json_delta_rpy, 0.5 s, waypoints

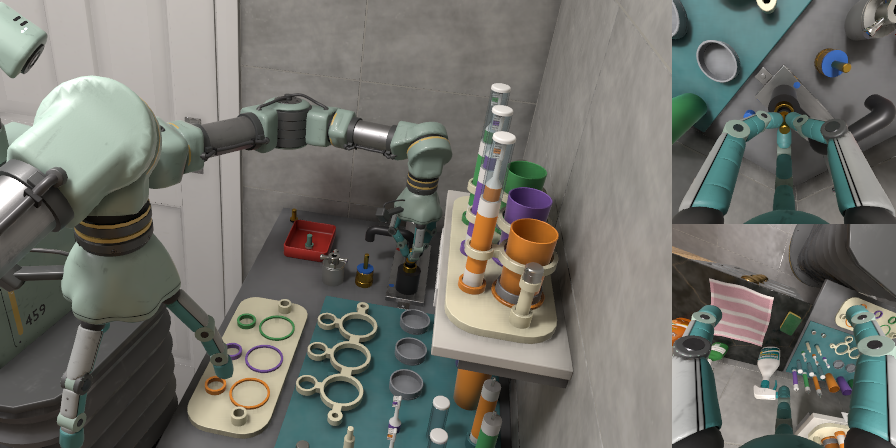R 360 -162 396, 0 0 -100, 0 100 0, 142, tips 0 -82 147, 71 41 147, -71 41 147. L 456 573 104, 0 0 -100, -100 8 0, 6, tips 0 11 146, 9 -5 146, -11 -6 146. Base. Camera 669 -507 841, -28 80 -53, 93 37 7

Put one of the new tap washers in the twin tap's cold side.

{"right": {"position": {"x": 0.2, "y": 0.0, "z": 0.0}, "rotation": {"roll": 0.1, "pitch": -0.1, "yaw": 0.0}}, "left": {"position": {"x": 0.3, "y": -0.1, "z": -12.2}, "grip": 0.00, "thumb": {"thumb_x": 0.0, "thumb_y": -11.9, "thumb_z": -6.0}, "index": {"index_x": -14.8, "index_y": 8.6, "index_z": -9.6}, "middle": {"middle_x": 14.9, "middle_y": 9.5, "middle_z": -9.6}}, "base": {"forward": -0.1, "left": 0.2, "turn_left": 0.0}}
